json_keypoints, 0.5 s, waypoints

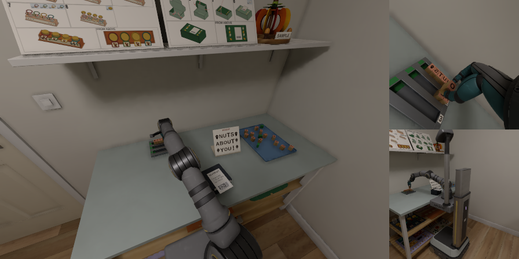R 718 79 88, 6 -1 -100, 100 -3 6, 11, tips 13 23 104, 13 54 106, 6 37 53. Base. Camera 21 128 677, 74 -28 -62, -36 -93 0
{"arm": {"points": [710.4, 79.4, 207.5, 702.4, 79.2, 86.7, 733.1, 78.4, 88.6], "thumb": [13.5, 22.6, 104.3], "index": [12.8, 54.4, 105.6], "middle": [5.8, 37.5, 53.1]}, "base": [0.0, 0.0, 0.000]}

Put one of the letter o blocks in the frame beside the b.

{"arm": {"points": [716.1, 90.7, 196.0, 714.1, 90.6, 75.6, 734.1, 90.1, 76.9], "thumb": [14.4, 32.0, 102.2], "index": [14.5, 44.2, 102.3]}, "base": [-0.1, 0.6, 0.000]}
